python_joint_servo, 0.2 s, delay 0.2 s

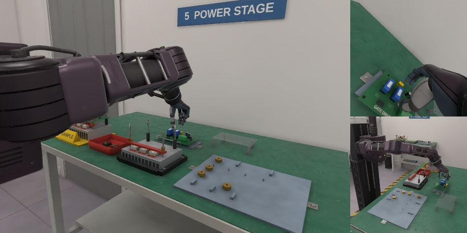R joints 98 4 -116 54 79 -52 59, 676 19 75, 0 0 -100, 100 1 0, 42, tips 12 12 104, 20 66 105, 5 67 105, -9 34 55, -18 33 50. Torso joints 564. Base. Camera -59 -476 324, 80 55 -24, 57 -82 2
arm.servo_j([1.716, 0.065, -2.017, 0.936, 1.386, -0.903, 1.038])
arm.gripper.move(0.042)
arm.move_thumb(0.012, 0.012, 0.104)
arm.move_index(0.020, 0.066, 0.105)
arm.move_middle(0.005, 0.067, 0.105)
arm.move_ring(-0.009, 0.034, 0.055)
arm.move_little(-0.018, 0.033, 0.050)
torso.move(0.564)
base.move(0.000, 0.000, 0.000)

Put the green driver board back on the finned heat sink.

arm.servo_j([1.683, 0.059, -2.021, 0.918, 1.367, -0.878, 1.037])
arm.move_index(0.019, 0.066, 0.105)
